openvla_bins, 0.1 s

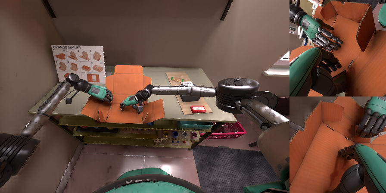R -94 97 641, -3 67 74, -98 -18 12, 96, tips 15 -11 122, 21 106 124, 4 107 125, -13 107 121, -28 105 102. L -263 27 651, 6 39 92, -97 -19 15, 34, tips 15 -22 124, 21 -71 125, 4 -72 125, -12 -71 122, -28 -72 109. Base. Head -7 44. Camera 549, 1 -69 -73

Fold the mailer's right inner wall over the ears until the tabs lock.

128 128 128 128 128 128 255 128 128 128 128 128 128 128 128 128 128 128 128 128 128 128 128 128 128 128 128 128 73 128 128 128 128 128 128 128 128 128 128 128 128 128 128 128 128 128 128 128 128
